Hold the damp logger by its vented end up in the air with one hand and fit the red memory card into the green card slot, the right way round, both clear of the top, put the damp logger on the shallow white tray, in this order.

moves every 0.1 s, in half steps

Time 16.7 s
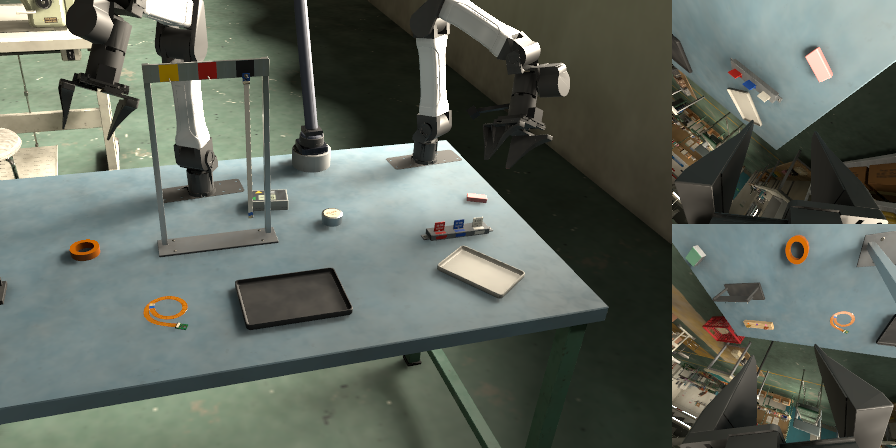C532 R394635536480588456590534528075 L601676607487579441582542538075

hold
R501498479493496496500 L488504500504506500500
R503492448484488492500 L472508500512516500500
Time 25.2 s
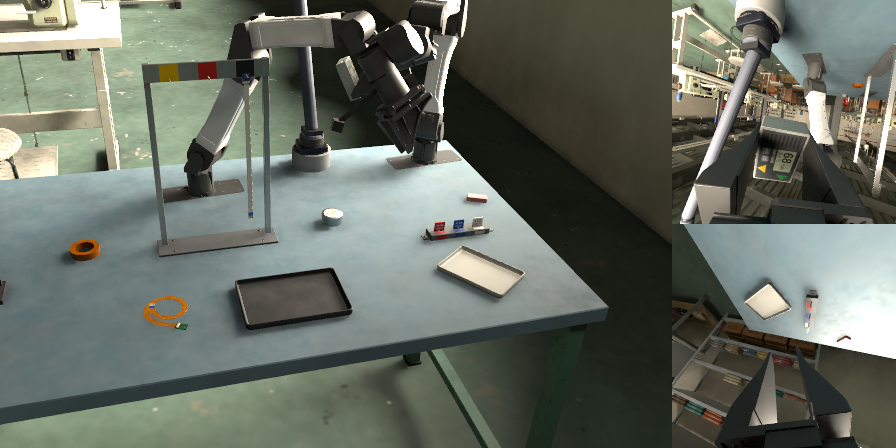C532 R543654565557582488469534589025 L515644632409539514482492402055

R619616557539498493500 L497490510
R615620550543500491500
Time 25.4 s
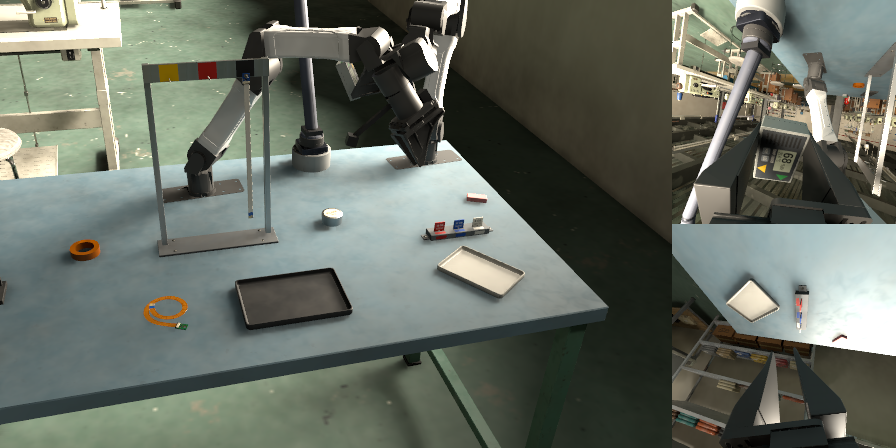C532 R550663569556583496468526591025 L515644632409538514482492402055

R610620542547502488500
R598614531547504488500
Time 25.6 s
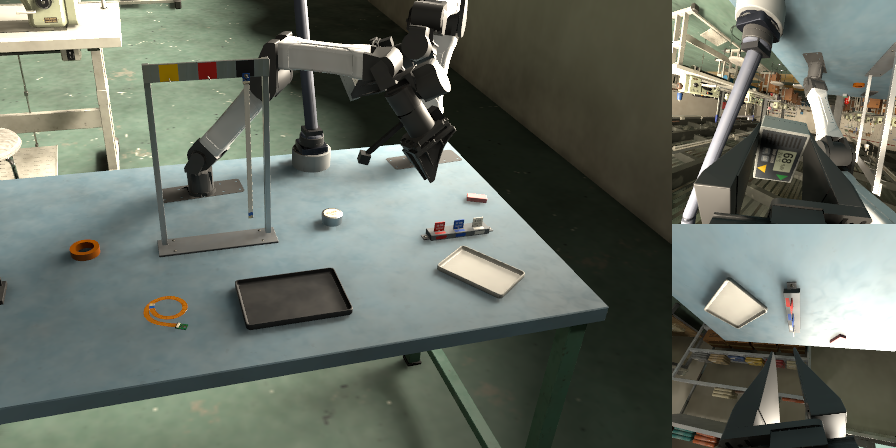C532 R557672571556583504469517594025 L515644632409538514482491402055

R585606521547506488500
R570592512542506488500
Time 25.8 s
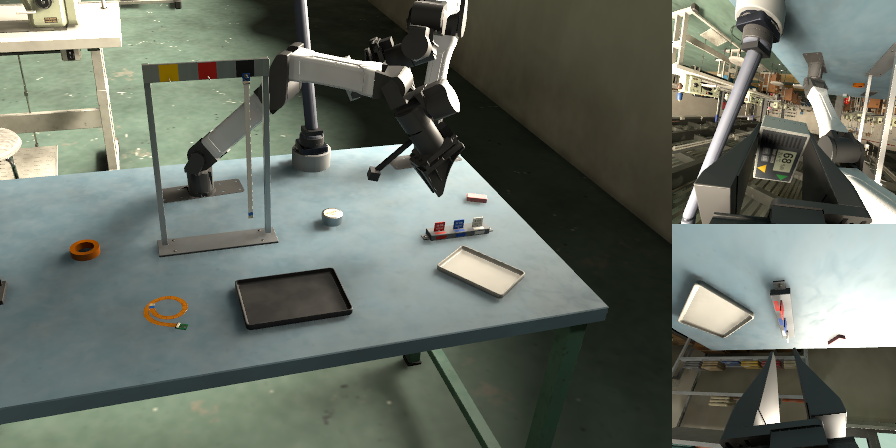C532 R562681573557581511470508595025 L515644632409538514482491402055

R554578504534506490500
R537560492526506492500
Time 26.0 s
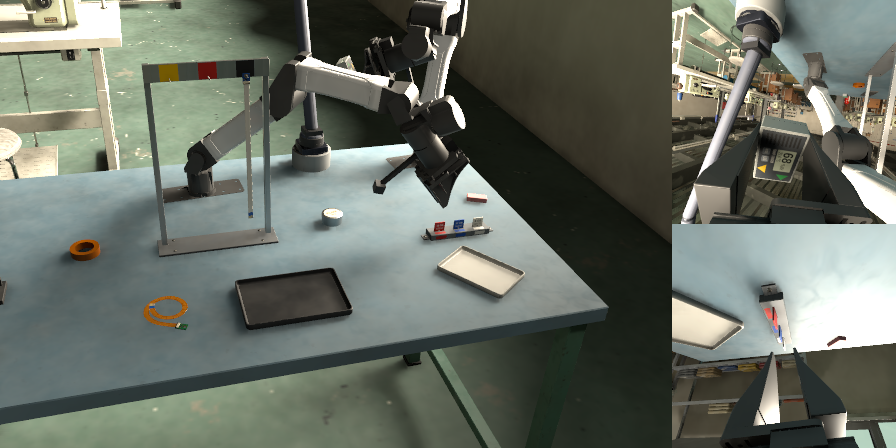C532 R564687574557580517471500596025 L515644632409538514482491402055

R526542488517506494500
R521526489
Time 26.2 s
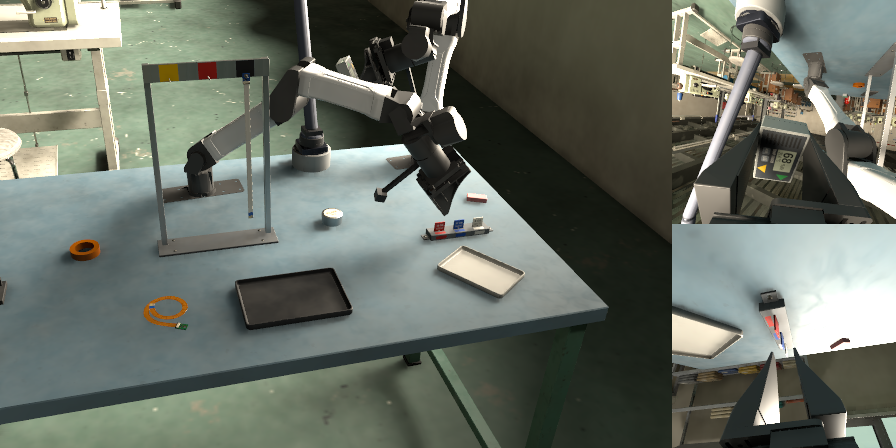C532 R565690573558579519473497596025 L515644632409538514482491402055

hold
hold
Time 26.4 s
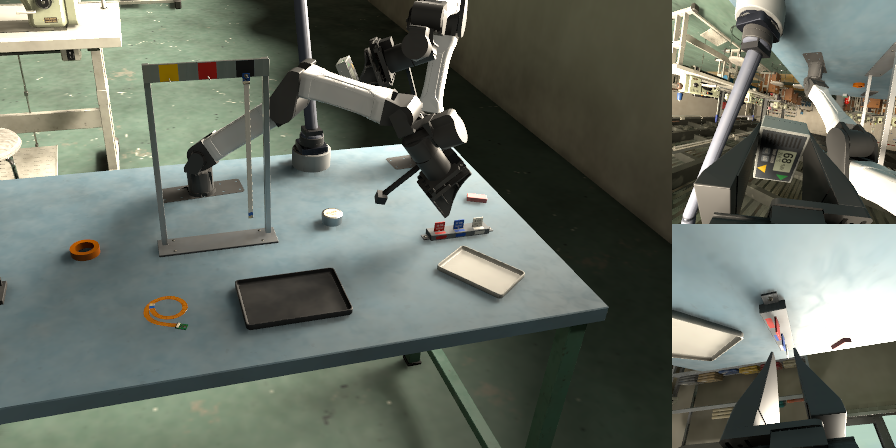C532 R566691573558579520473496596025 L515644632409538514482491402055

hold
hold
hold
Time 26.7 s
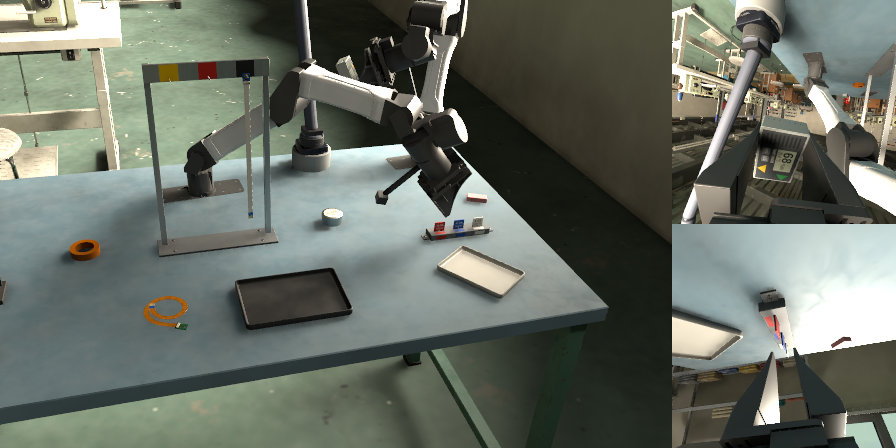C532 R566690573559578520473496596025 L515644632409538514482491402055

hold
R508496491499498490500
R505488487498496485500
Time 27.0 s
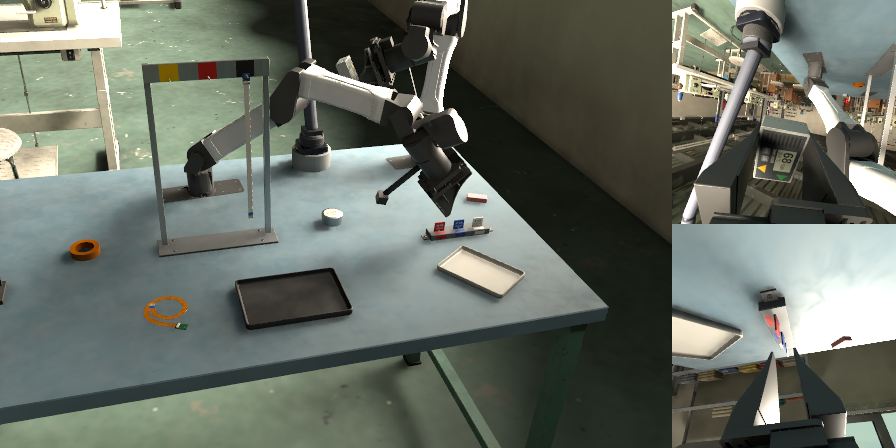C532 R567690573559578520473496596025 L515644632409538514482491402055

R502496485
R497498486
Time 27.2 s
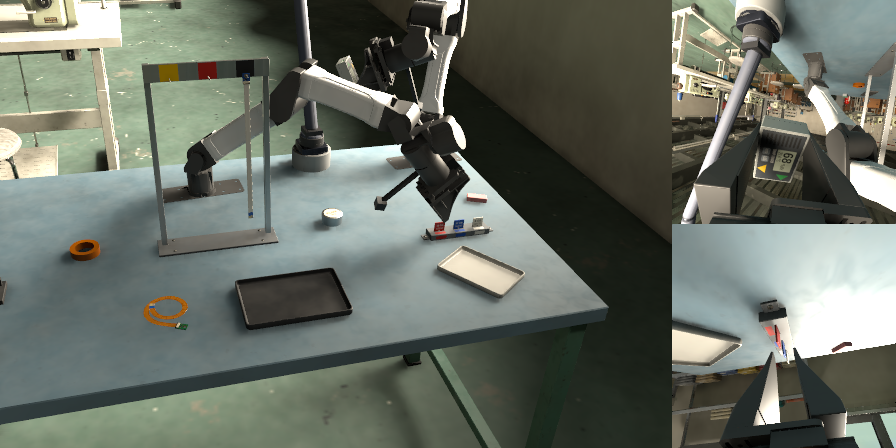C532 R565695573558578521472495596025 L515644632409538514482491402055

R500486488498498487500
R506476494497498486500
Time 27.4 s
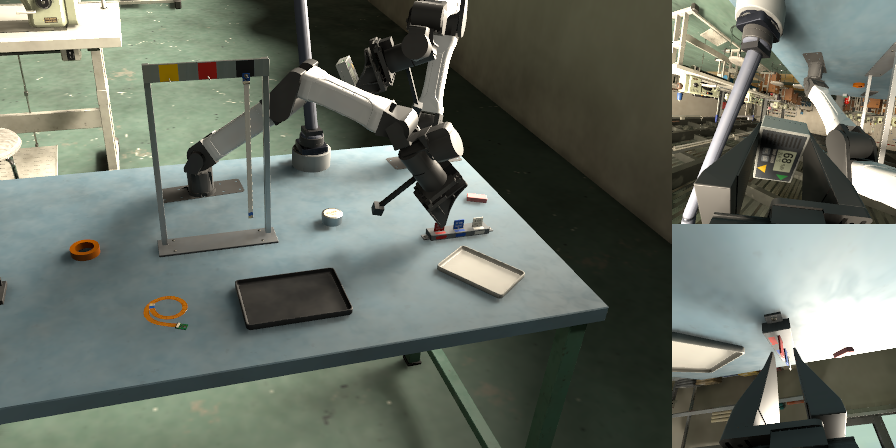C532 R564696572559578521472495596025 L515644632409538514482491402055

R507470497497498489500
R508468498
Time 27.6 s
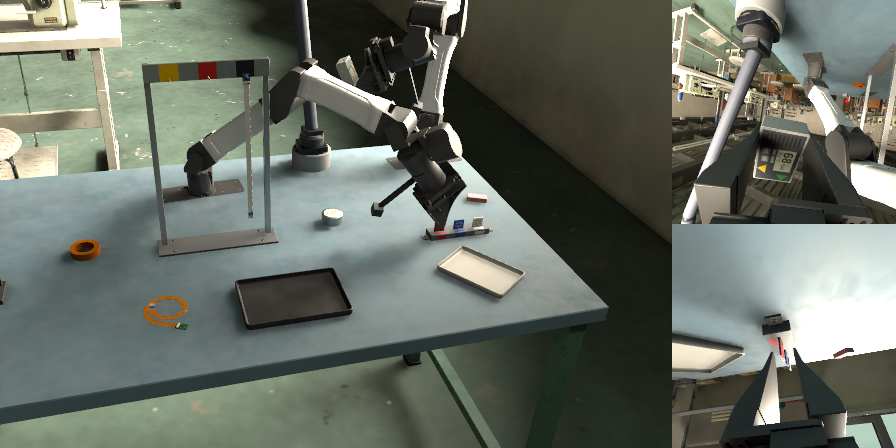C532 R564697572559578521472495596025 L515644632409538514482491402055

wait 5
R514474497500498488500
R516480496503498488500
R516482496
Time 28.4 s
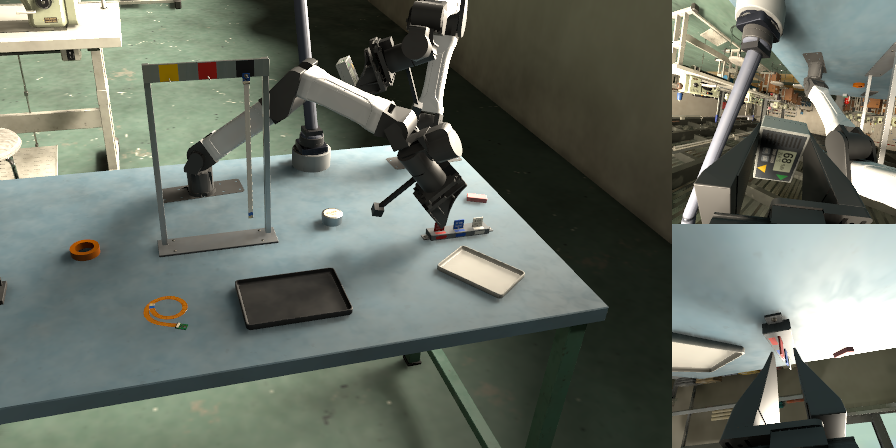C532 R565696572560577522472495596025 L515644632409538514482491402055

hold
hold
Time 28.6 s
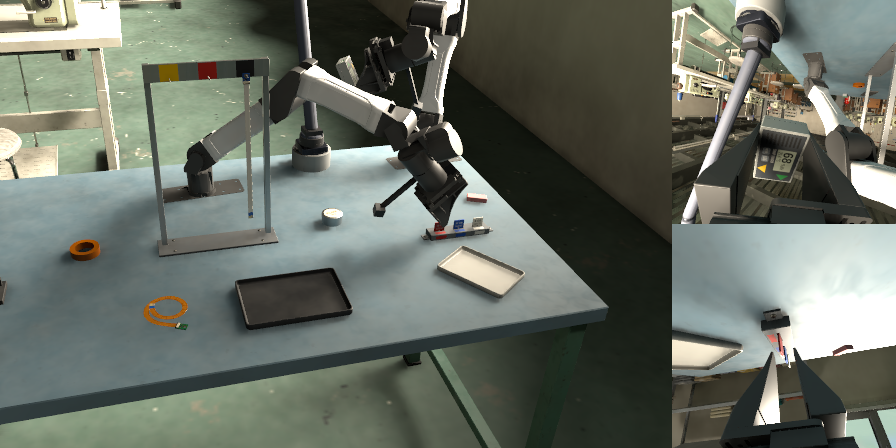C532 R565696572561576522471495596025 L515644632409538514482491402055

hold
hold
hold
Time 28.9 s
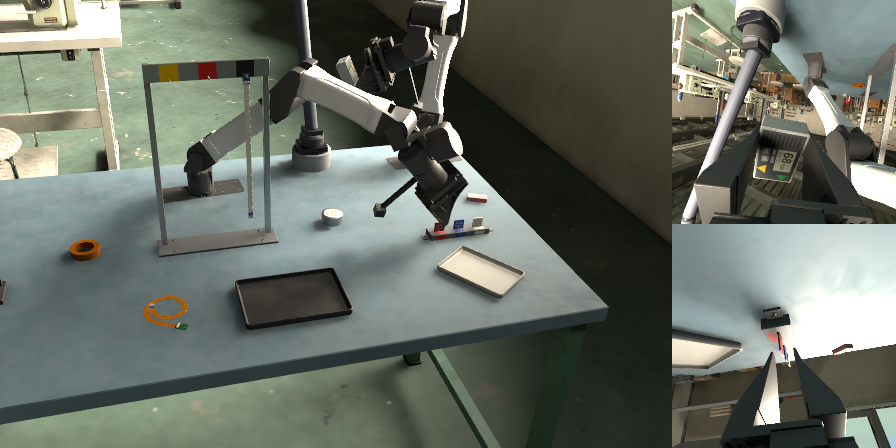C532 R566696572561576523471495596025 L515644632409538514482492402055

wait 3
R502492492501504498500
R500494493503506499500
R498494492502508501500
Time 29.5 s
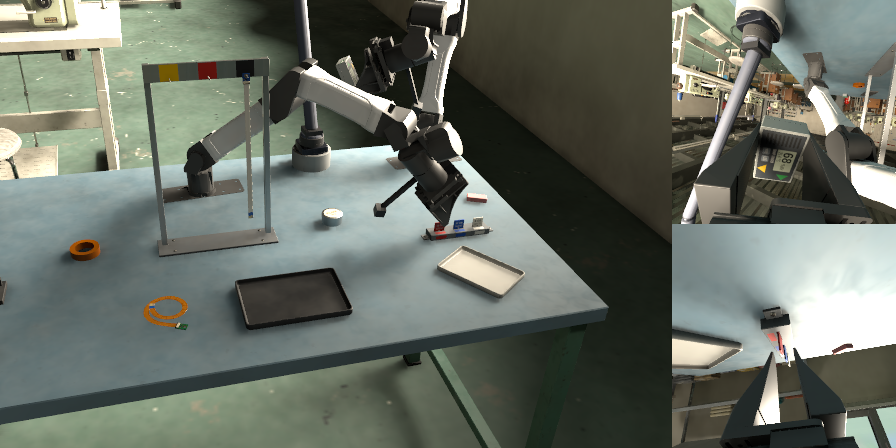C532 R566696572561576523471494596025 L515644632409538514482492402055

R499494490
R499494490502506501500
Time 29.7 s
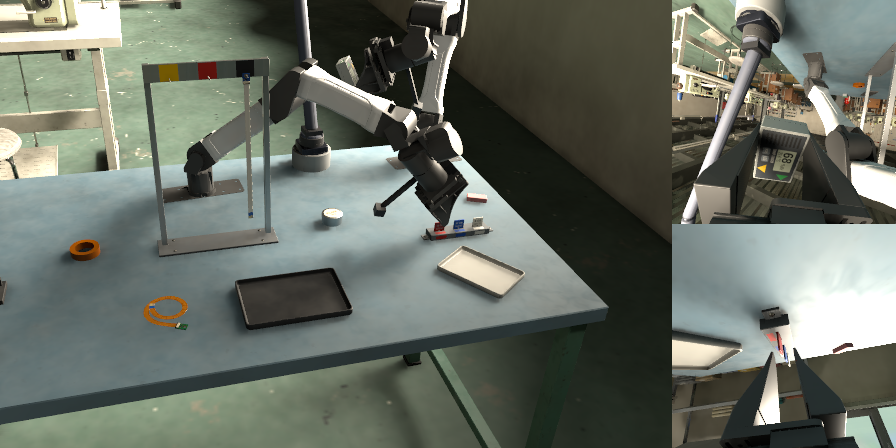C532 R566696573561576523472494596025 L515644632409538514482492402055

hold
hold
R499494490500504500475
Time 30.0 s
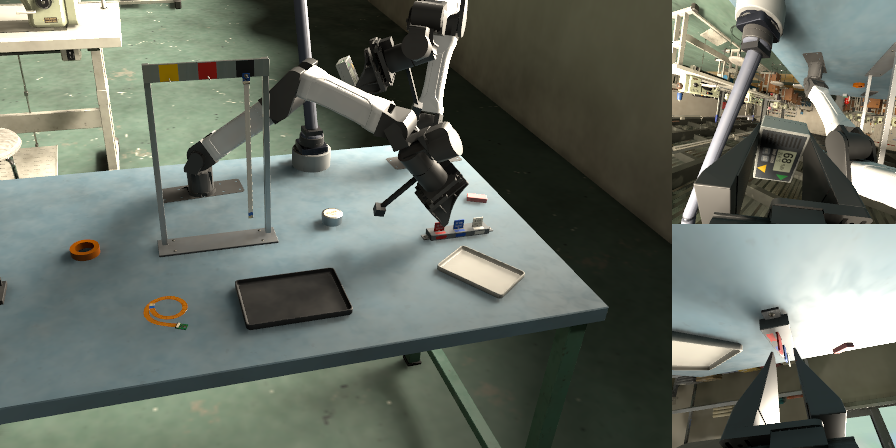C532 R566696572561576523473493596025 L515644632409538514482492402055

hold
hold
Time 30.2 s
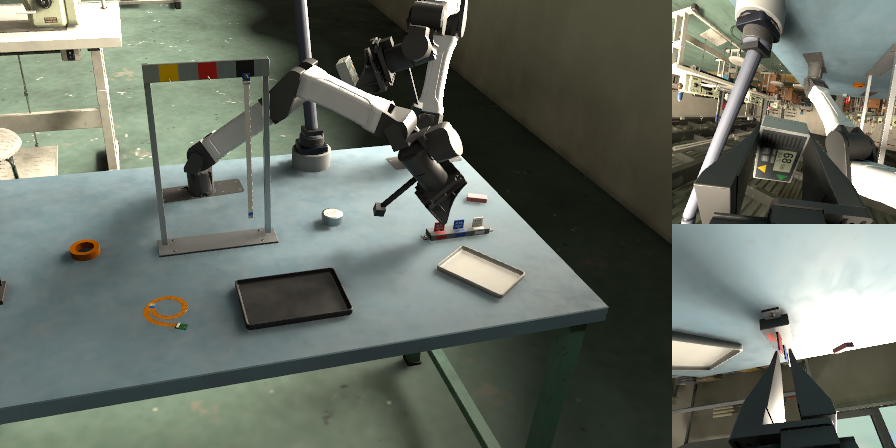C532 R566696572561576522473494596002 L515644632409538514482492402055

hold
hold
hold
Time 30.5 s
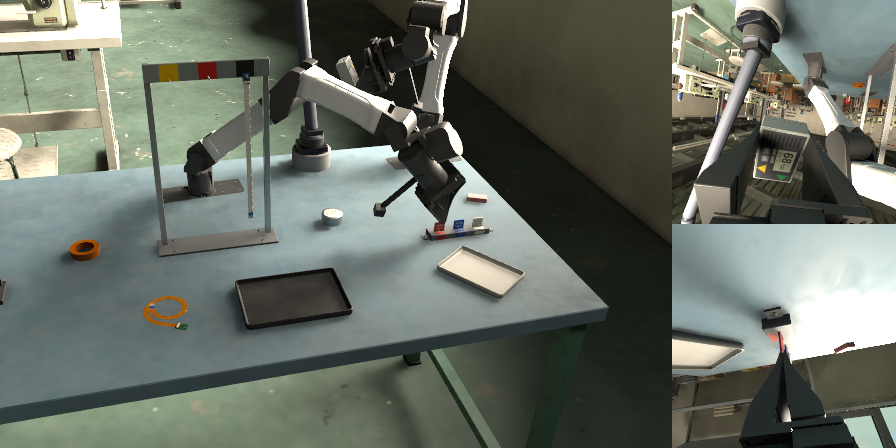C532 R566696572561576522473494596001 L515644632409538514482492402055

R497468498503502499500 L498492508500504507500
R495446501503504499500 L500496507499504506500
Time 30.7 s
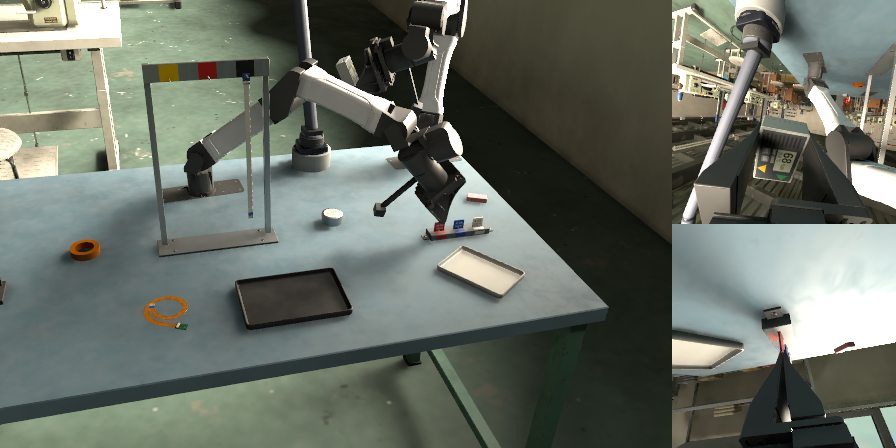C532 R566696572561576522473494596001 L515644632409538514482491402055

R488444500502504504500 L504508498495504504500
R480448498497506510500 L510526487492502502500
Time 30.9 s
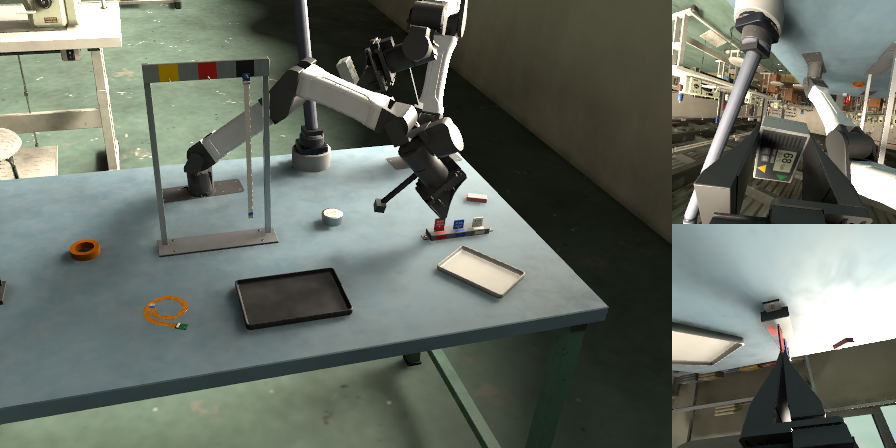C532 R566692572561576522474493596001 L515644631409539513481490402055

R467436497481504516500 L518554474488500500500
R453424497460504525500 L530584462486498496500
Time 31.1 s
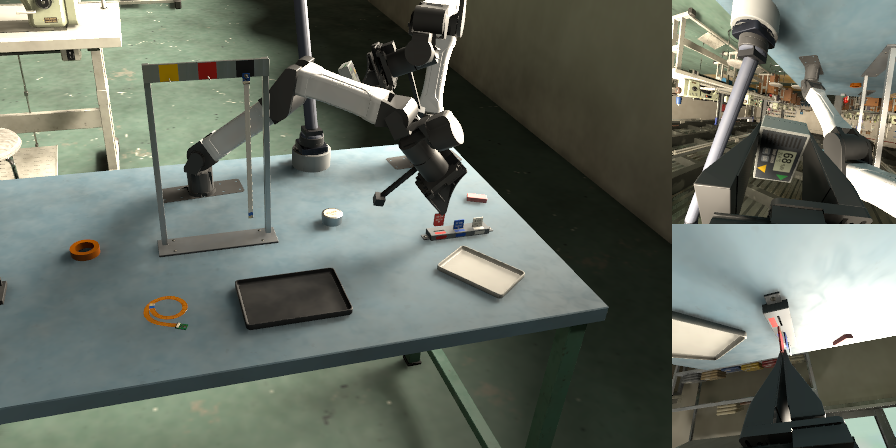C532 R565689572560578519475495597001 L517648630409539512482489402055

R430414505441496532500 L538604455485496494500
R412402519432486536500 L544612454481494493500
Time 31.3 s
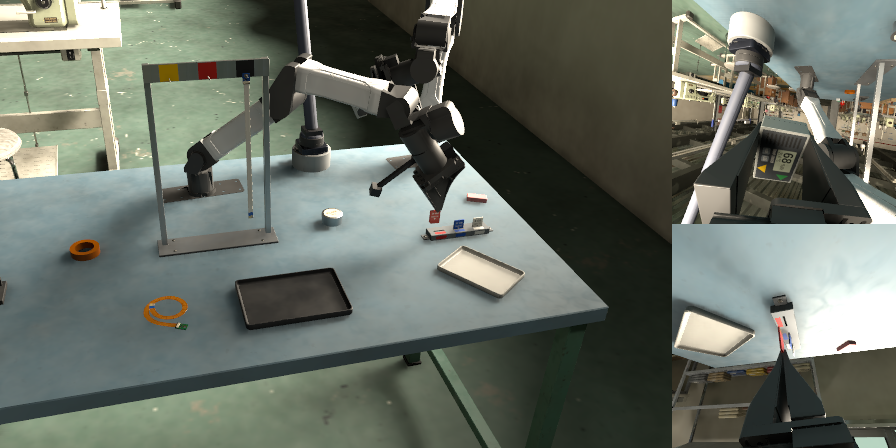C532 R561687572554584510475504597001 L520656628409541510484490402055

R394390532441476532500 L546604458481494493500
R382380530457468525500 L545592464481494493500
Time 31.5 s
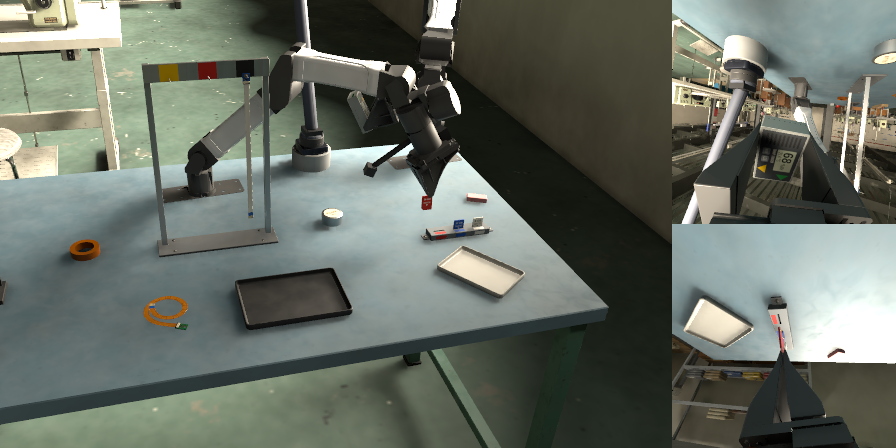C532 R556679576548588501468516594001 L523664626410543507487489402055

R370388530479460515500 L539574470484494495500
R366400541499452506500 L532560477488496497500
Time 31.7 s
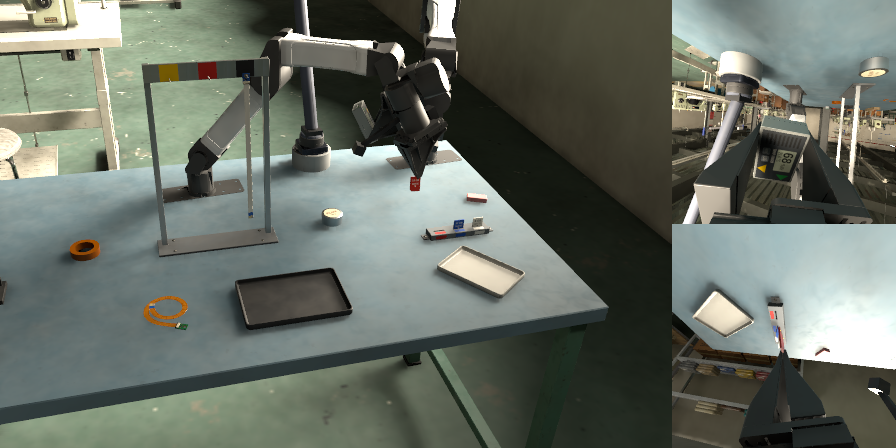C532 R548670578546589500461520590001 L526669624411545504489487402055

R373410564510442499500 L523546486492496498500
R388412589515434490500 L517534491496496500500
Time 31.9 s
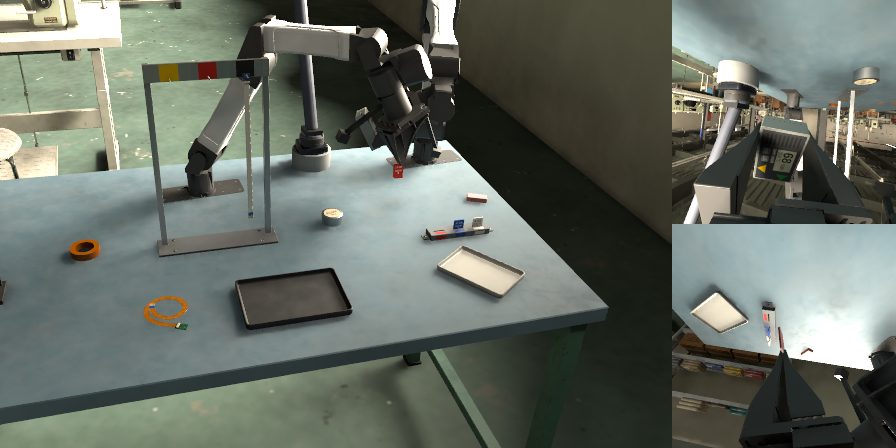C532 R538665581544589507451518585001 L528673623411545503490487401055

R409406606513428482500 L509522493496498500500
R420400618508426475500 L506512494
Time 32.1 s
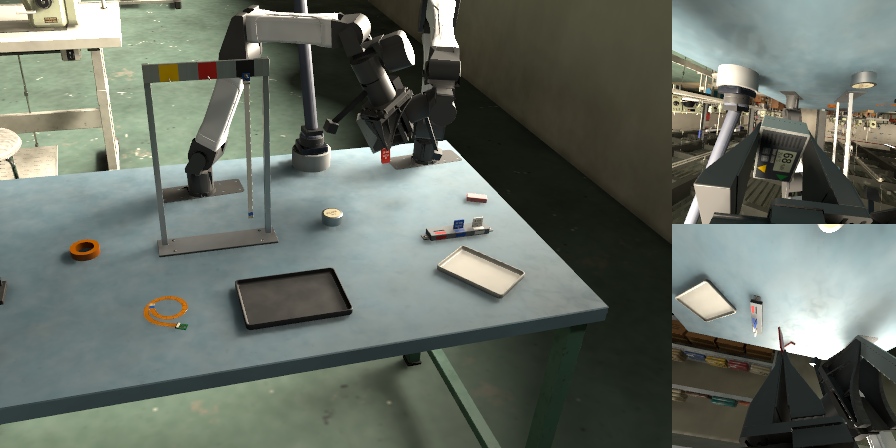C532 R532658587547587516439519577001 L529674623411545502491487401055

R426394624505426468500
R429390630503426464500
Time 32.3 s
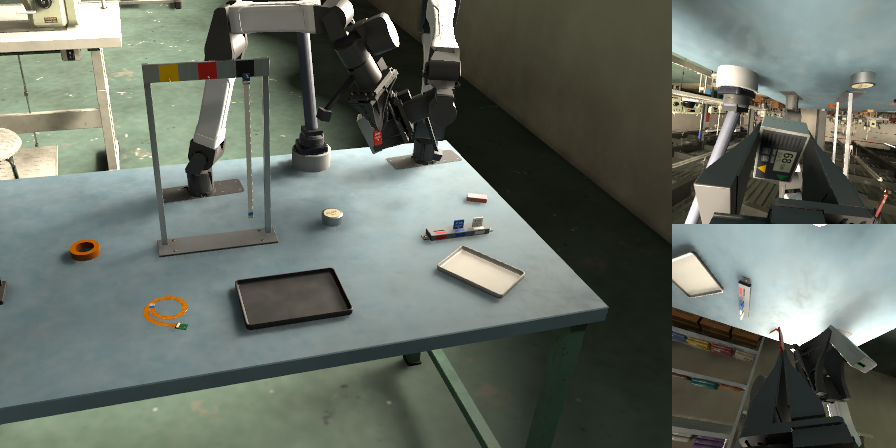C532 R527650595550583524429523567001 L529674623411545502491486401055

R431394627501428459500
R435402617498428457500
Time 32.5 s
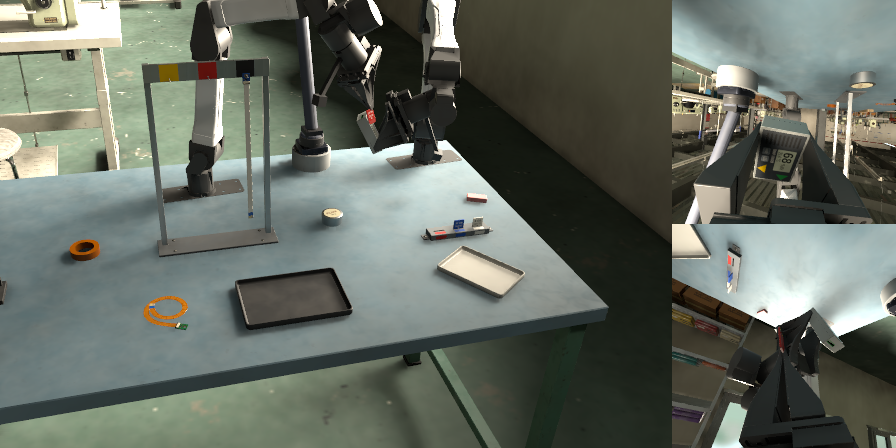C532 R523642604554578532422532555001 L529674623411545502491486401055

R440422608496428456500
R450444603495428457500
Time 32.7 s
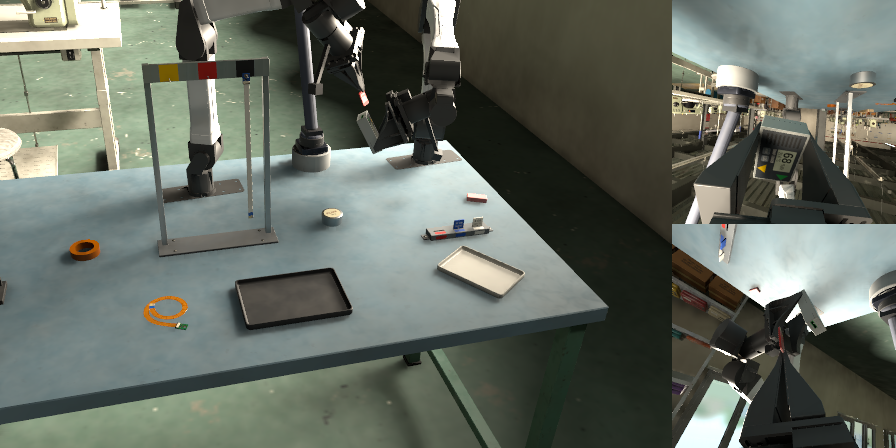C532 R518635611557572539419541542001 L529674623411545502491486401055

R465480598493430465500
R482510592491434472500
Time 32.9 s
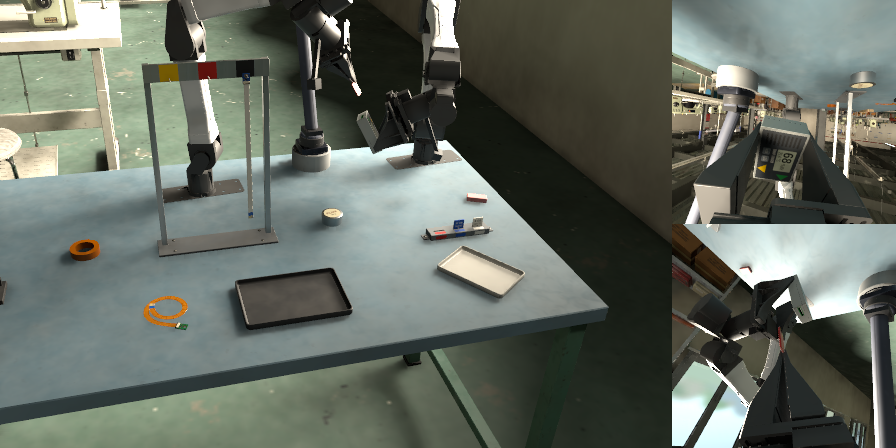C532 R514634618555569547416547528001 L529674623411545502491486401055

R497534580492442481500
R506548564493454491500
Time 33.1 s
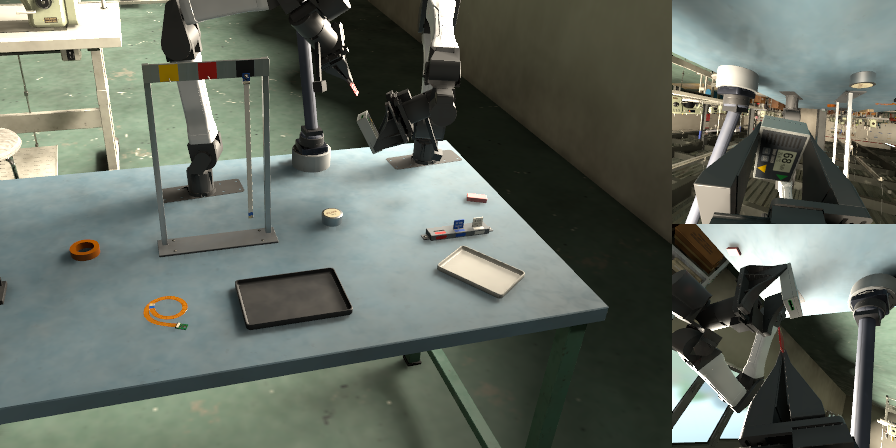C532 R513637623550569553414549516001 L529674623411545502491486401055

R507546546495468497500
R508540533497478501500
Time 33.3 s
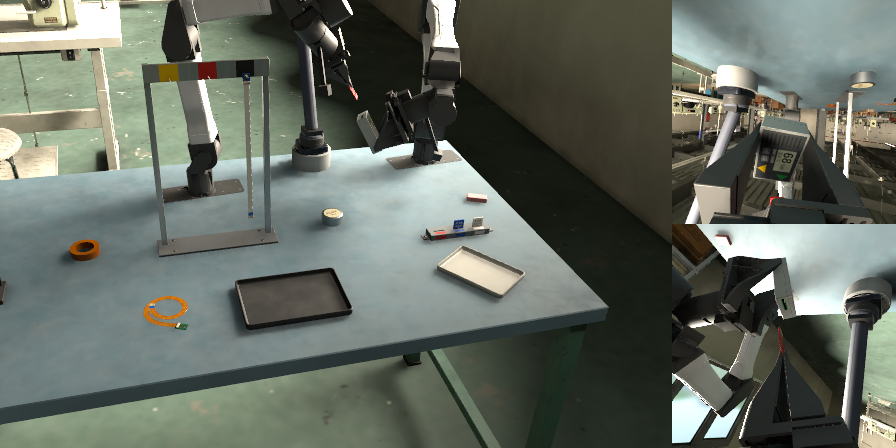C532 R513640626546570555414549509001 L529674623411545502491486401055

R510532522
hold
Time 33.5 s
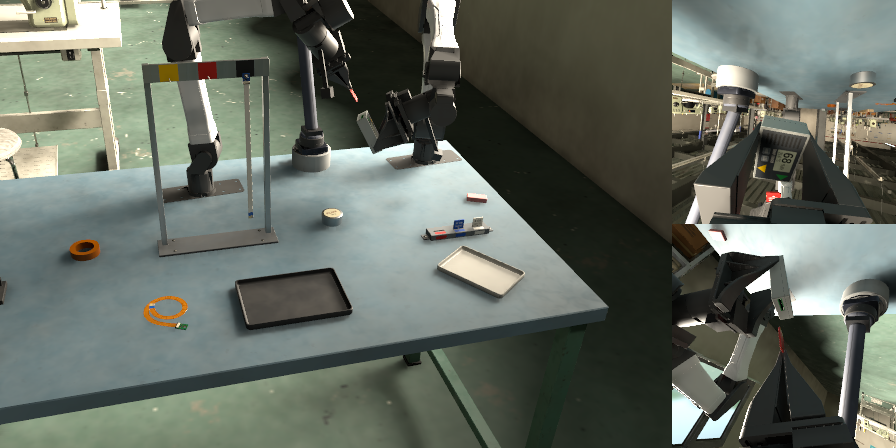C532 R513642627544570556413549507001 L529674623411545502491486401055

R510518511502494501500
hold
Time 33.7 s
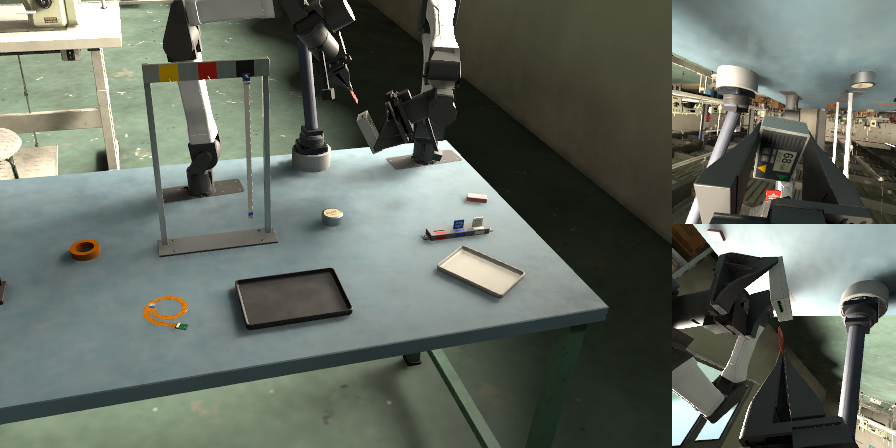C532 R513643627544570556413549507001 L529674623411545502491486401055

hold
R507510509
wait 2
R510518492497502505500 L495496504509498505500
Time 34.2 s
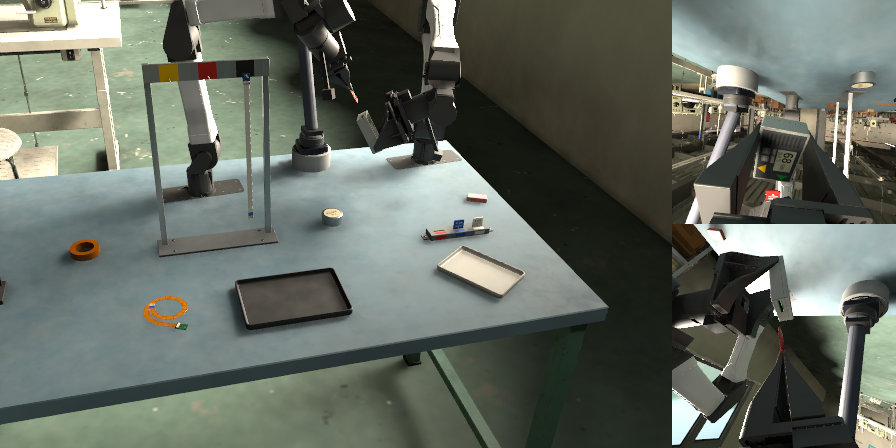C532 R513643627544570556413549507001 L529674623411545502491486401055

R512528479494506510500 L488490512519496511500
R516536473493508512500 L486490515523494512500
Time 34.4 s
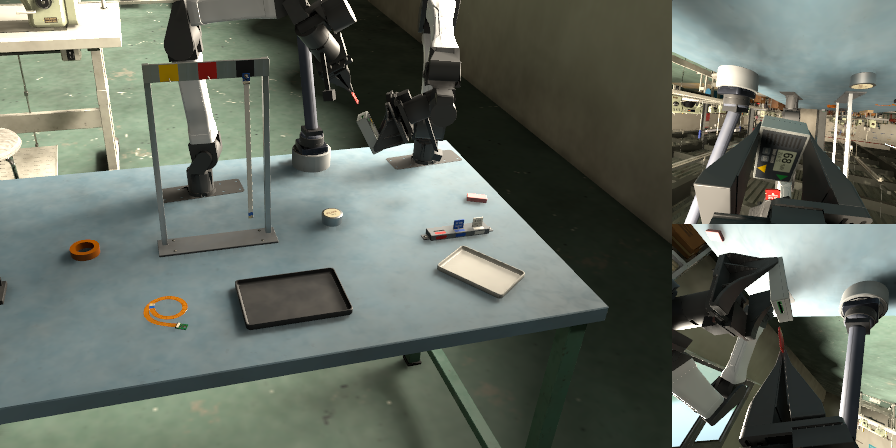C532 R514644627543571555412547507001 L529674623411545502491488401055

R516538473492508514500 L485488517525494513500
R514532476491508511500 L484486516522494513500
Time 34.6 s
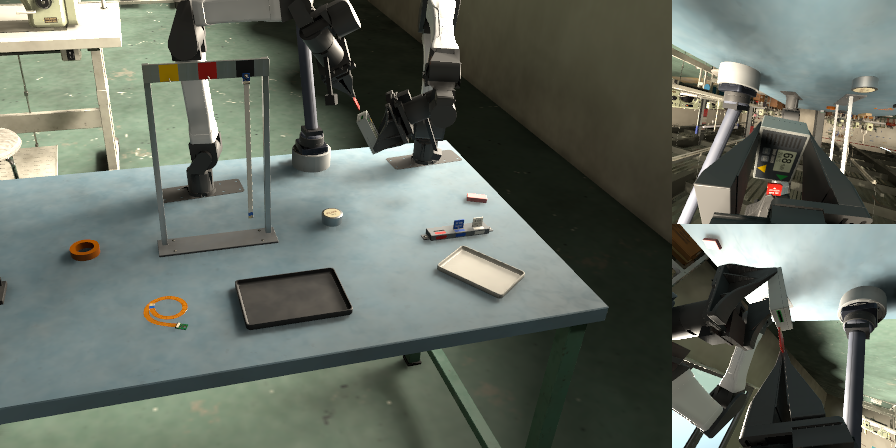C532 R515647625541573554411545508001 L528674624410544503493492401055

R512526479
R509518485496506507500 L487490511514498511500
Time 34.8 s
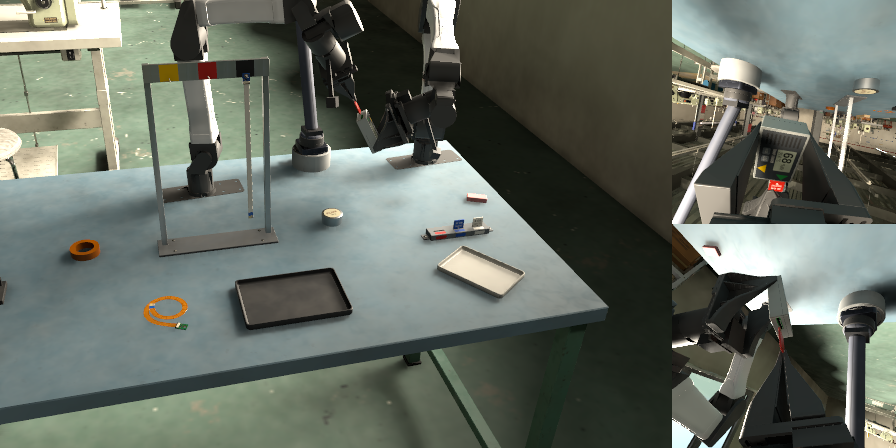C532 R516648625541575552410543508001 L528674625410543503494495400055

R508514486497504505500
hold
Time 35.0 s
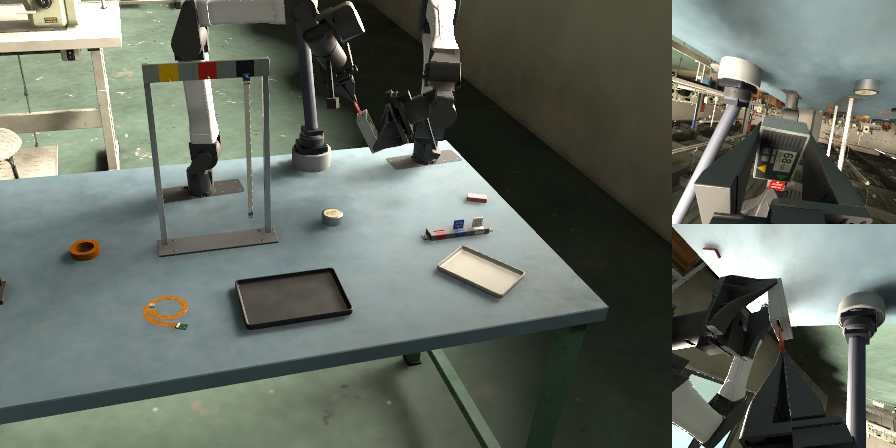C532 R516649624540575552410543508001 L528674625410543504494496400055

L491492507508500510500
R505506491
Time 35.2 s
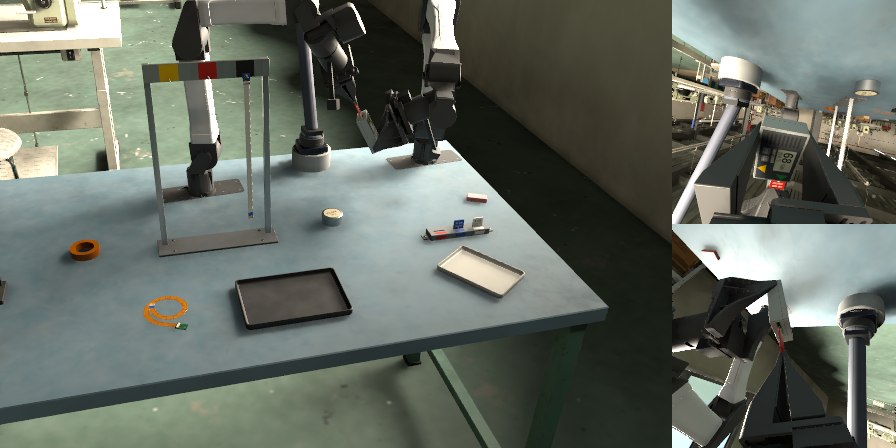C532 R516650624540576552410542508001 L528674625410543504494496400055

hold
L490490506
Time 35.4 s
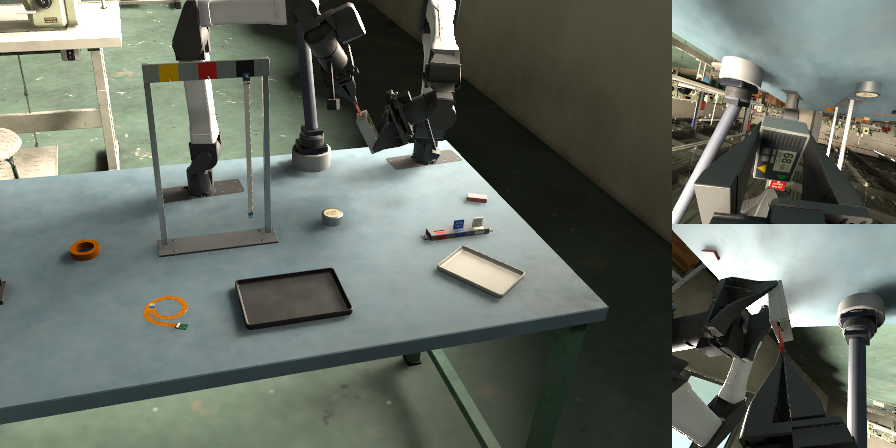C532 R516650624540576552410542508001 L528674625410543504494497400055

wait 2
R506502494497500501500 L486486503500502512500
R507502497498498499500 L485482502498504515500
R507502497498496499500
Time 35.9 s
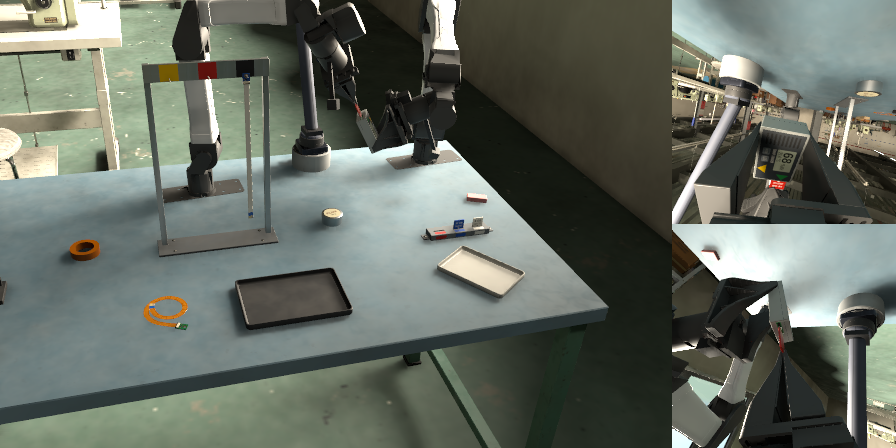C532 R516650624540576552410542508001 L527674625409542504494497400055

R509502496 L486484501496504514500
R510506494 L486484496495504513500
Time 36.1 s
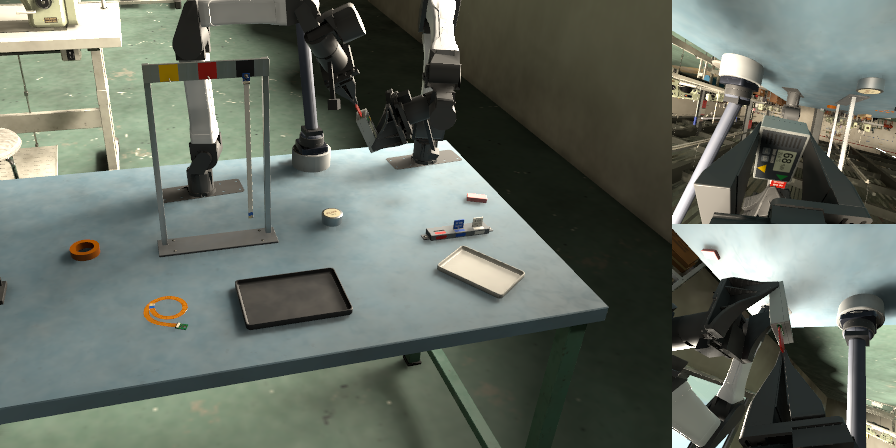C532 R517650624540576552410543507001 L527673625409541504493496400055

R512508491497500501500 L486486492495502513500
R512506488 L487486487493502512500
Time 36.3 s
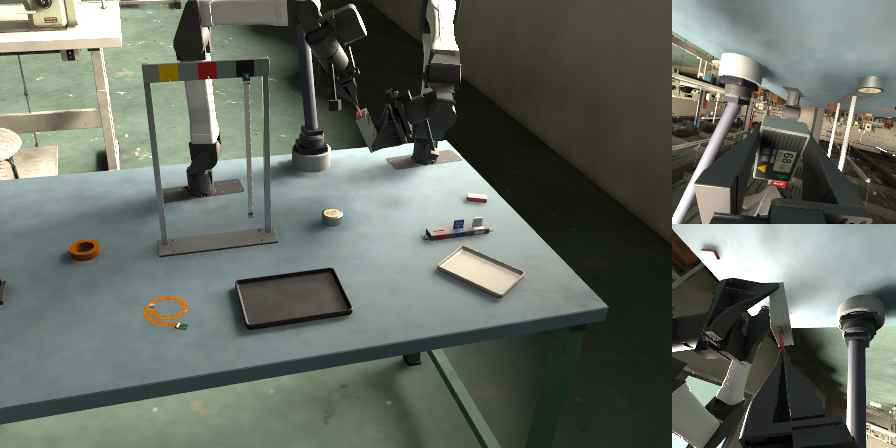C532 R517650624539576552410542507001 L527673625409540504493495400055

R513508487 L487488483492502514500
R512512488497500501500 L486484485494502515500
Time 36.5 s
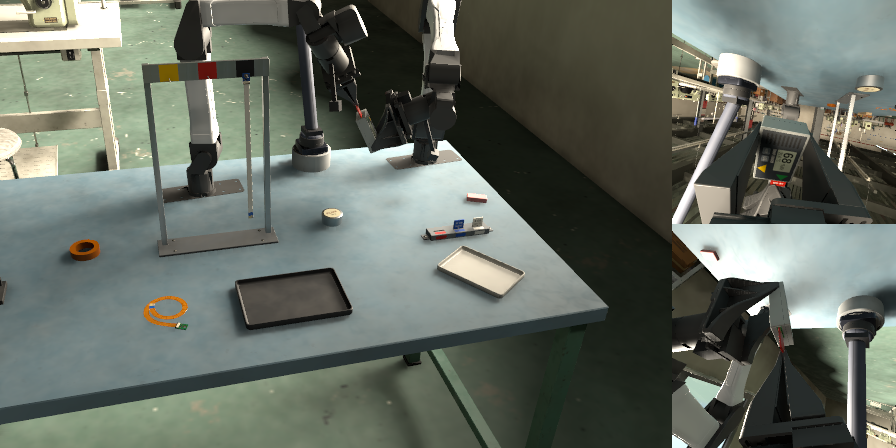C532 R517651624539576552409542507001 L527674624408540504493494400055

R509516489498500503500 L485480486495500516500
R510520494500498504500 L485474491497500517500
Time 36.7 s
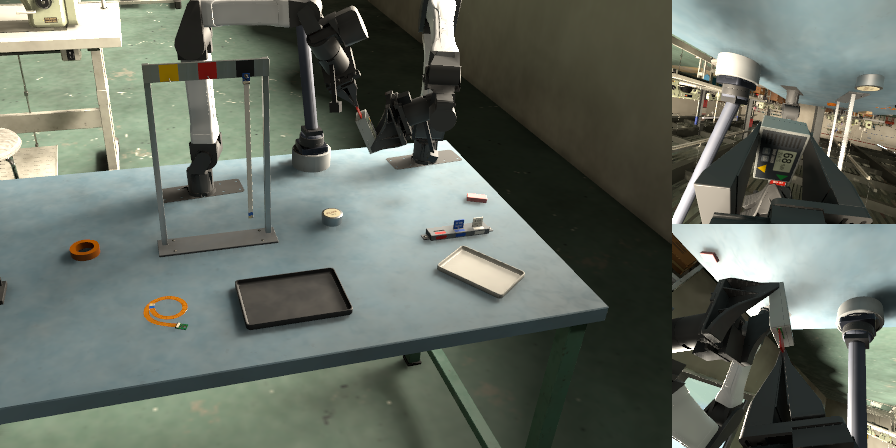C532 R517651623539576552409541507001 L527674623408539504493494400055

R511520497500498504500 L486472492
R510518499
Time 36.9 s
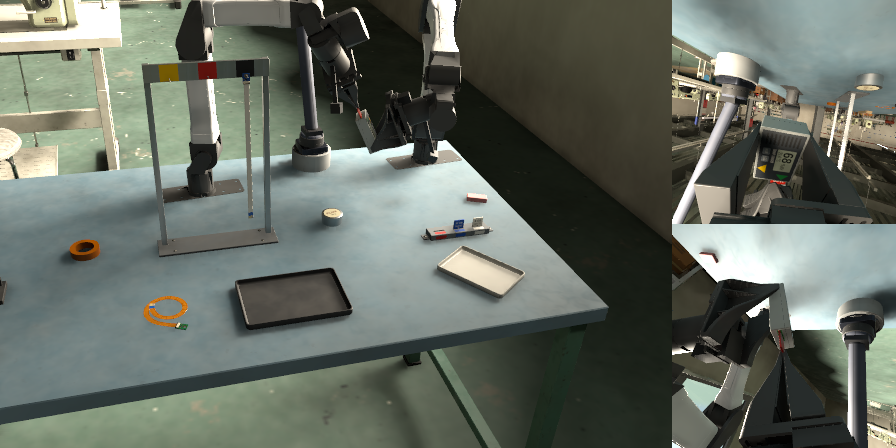C532 R518652623538577552409541506001 L527673623408539503494494400055

L485472494498500515500
hold
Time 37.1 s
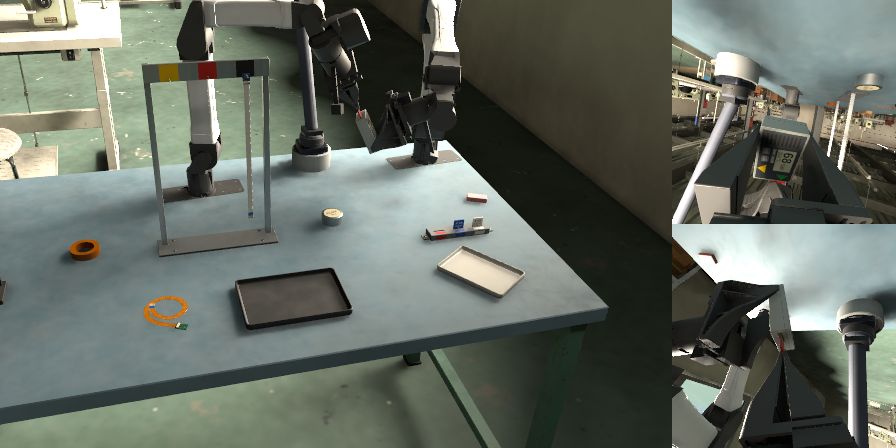C532 R518652623538577552409541506001 L527673623408539503494494400055

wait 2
R511514497500502504500 L485472498500500516500
R517520494501506505500 L483468501500500519500
